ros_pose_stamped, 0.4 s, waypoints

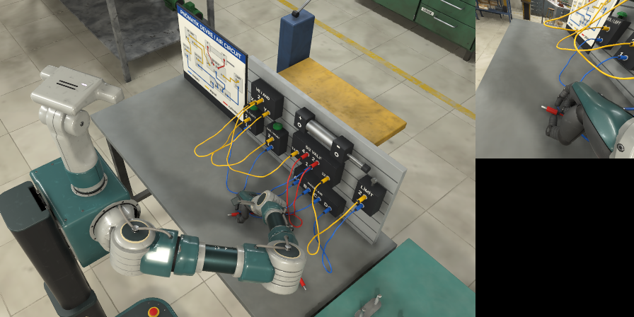R 467 -15 16, -34 18 -92, 50 87 -1, 10, tips 17 29 106, 17 65 108, 6 43 74, -10 41 66, -22 39 59. Base. Camera -71 -716 1277, 41 53 -74, 79 -61 0
pose: {position: {x: 0.4668, y: -0.0150, z: 0.0164}, orientation: {x: -0.255, y: -0.947, z: -0.046, w: 0.189}}
gripper: {position: 0.0100}
thumb: {thumb_x: 0.0171, thumb_y: 0.0292, thumb_z: 0.1062}
index: {index_x: 0.0174, index_y: 0.0654, index_z: 0.1078}
middle: {middle_x: 0.0065, middle_y: 0.0432, middle_z: 0.0743}
ring: {ring_x: -0.0100, ring_y: 0.0406, ring_z: 0.0660}
little: {little_x: -0.0216, little_y: 0.0387, little_z: 0.0595}
base: {forward: 0.0000, left: 0.0000, turn_left: 0.000}

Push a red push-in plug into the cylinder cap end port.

pose: {position: {x: 0.4634, y: -0.0098, z: 0.0114}, orientation: {x: -0.253, y: -0.948, z: -0.045, w: 0.188}}
gripper: {position: 0.0104}
thumb: {thumb_x: 0.0172, thumb_y: 0.0289, thumb_z: 0.1060}
index: {index_x: 0.0170, index_y: 0.0658, index_z: 0.1078}
middle: {middle_x: 0.0057, middle_y: 0.0434, middle_z: 0.0741}
ring: {ring_x: -0.0100, ring_y: 0.0406, ring_z: 0.0662}
little: {little_x: -0.0212, little_y: 0.0387, little_z: 0.0589}
base: {forward: 0.0002, left: 0.0001, turn_left: 0.000}
